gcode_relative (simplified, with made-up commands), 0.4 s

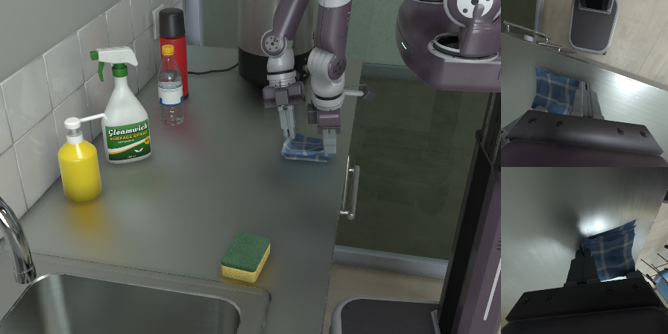R 386 7 22, -19 28 -94, -98 6 21, 4. L 292 104 43, -10 -17 -98, 0 98 -17, 2. Camera 373 1332 709, 7 -86 -51, -100 -9 1

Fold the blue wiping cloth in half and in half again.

T1 G91 G1 X0.0 Y0.0 Z0.0 A0.0 B0.0 C0.0 S5.8
T2 G91 G1 X-0.7 Y4.0 Z-18.9 A0.0 B0.0 C0.0 S0.0
